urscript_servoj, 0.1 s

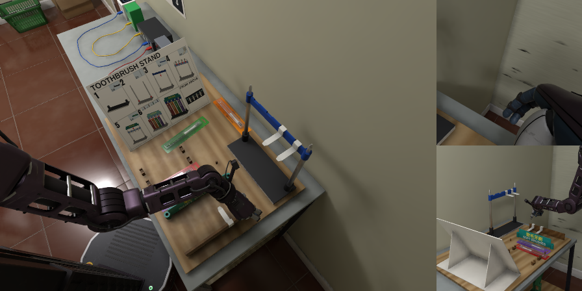R joints 2 14 49 73 -32 -59 97, 263 -596 119, 30 -28 -91, -61 -79 5, 41, tips 13 13 104, 20 66 106, 6 66 105, -8 34 55, -18 33 50. Torso joints 924. Base. Camera 14 -584 893, 49 17 -86, 27 -96 -4
servoj([0.0402, 0.2444, 0.8611, 1.2780, -0.5632, -1.0222, 1.6952])
rq_move(127)
set_thumb([0.013, 0.013, 0.104])
set_index([0.020, 0.066, 0.106])
set_middle([0.006, 0.066, 0.105])
set_ring([-0.008, 0.034, 0.055])
set_little([-0.018, 0.033, 0.050])
set_torso([0.924])
set_base([0.000, 0.000, 0.0000])

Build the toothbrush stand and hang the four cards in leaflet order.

servoj([0.0182, 0.2260, 0.8199, 1.2581, -0.6013, -1.0076, 1.8370])
rq_move(126)
set_index([0.020, 0.066, 0.105])
set_middle([0.005, 0.066, 0.105])
set_ring([-0.008, 0.033, 0.054])
set_little([-0.018, 0.033, 0.049])
set_base([0.000, 0.000, -0.0002])
